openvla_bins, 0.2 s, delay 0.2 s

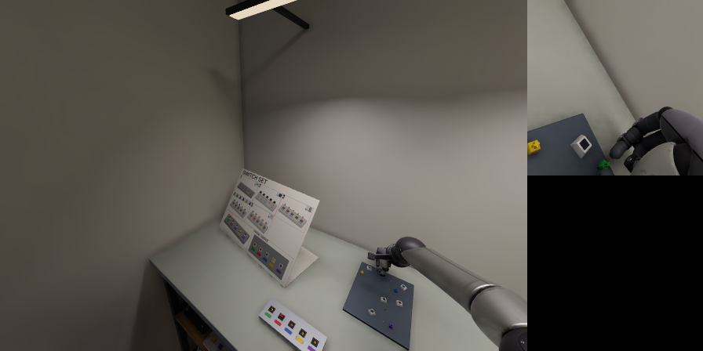R 400 327 667, -6 92 38, 31 -34 89, 7, tips 15 25 91, 15 52 92, 6 37 62, -8 34 55. Base. Camera 562, 0 -93 -36

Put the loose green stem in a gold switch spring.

128 128 128 128 128 128 1 128 129 128 129 126 128 128 128 128 128 128 128 128 128 128
